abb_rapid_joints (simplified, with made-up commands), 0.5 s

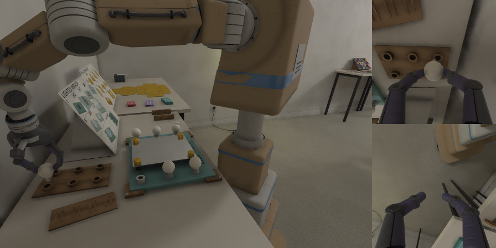R joints 124 70 -126 142 -79 3 87, 241 -379 172, 0 -1 -100, 33 95 0, 31, tips 0 -24 146, 0 24 147. L joints 94 62 -124 56 -54 25 -35, 413 580 84, 17 -12 -98, 59 80 0, 30, tips 0 23 146, 0 -23 146. Torso joints 548. Base. Camera -188 734 425, 52 -76 -39, -82 -57 1
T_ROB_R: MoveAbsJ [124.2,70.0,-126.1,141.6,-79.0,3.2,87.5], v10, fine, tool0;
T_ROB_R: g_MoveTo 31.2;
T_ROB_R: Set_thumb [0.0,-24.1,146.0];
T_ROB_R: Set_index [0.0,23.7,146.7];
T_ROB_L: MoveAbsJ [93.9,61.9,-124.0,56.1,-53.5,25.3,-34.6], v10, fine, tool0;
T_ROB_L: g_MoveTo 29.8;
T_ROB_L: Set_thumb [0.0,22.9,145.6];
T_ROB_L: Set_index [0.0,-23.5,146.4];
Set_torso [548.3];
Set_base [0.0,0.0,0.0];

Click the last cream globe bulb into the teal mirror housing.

T_ROB_R: MoveAbsJ [123.9,70.0,-125.4,141.5,-79.4,3.4,87.4], v10, fine, tool0;
T_ROB_R: Set_thumb [0.0,-23.6,146.1];
T_ROB_R: Set_index [0.0,24.1,146.5];
T_ROB_L: MoveAbsJ [102.6,72.8,-123.0,82.1,-65.2,17.8,-71.9], v300, fine, tool0;
T_ROB_L: g_MoveTo 15.0;
T_ROB_L: Set_thumb [0.0,-0.5,136.1];
T_ROB_L: Set_index [0.0,10.8,130.9];
Set_torso [547.4];
